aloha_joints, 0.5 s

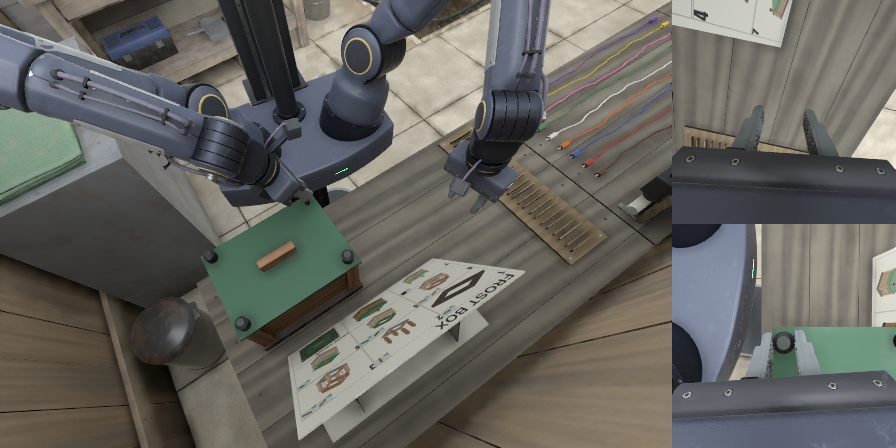R joints 40 22 69 135 -19 41 -61, 260 -57 235, -11 43 -90, 97 25 0, 23. L joints 27 25 33 112 -41 56 -40, 410 239 200, 0 -1 -100, -94 -35 0, 44. Torso joints 582. Base. Camera 646 -93 777, -46 11 -88, 39 92 -9
[0.475, 0.429, 0.568, 1.960, -0.713, 0.970, -0.702, 0.40, 0.698, 0.382, 1.198, 2.356, -0.339, 0.723, -1.059, 0.21, 0.582, 0.000, 0.000, 0.000]

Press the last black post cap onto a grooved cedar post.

[0.476, 0.428, 0.568, 1.961, -0.713, 0.970, -0.702, 0.40, 0.609, 0.450, 1.069, 2.378, -0.445, 0.647, -1.008, 0.00, 0.582, 0.000, 0.000, 0.000]
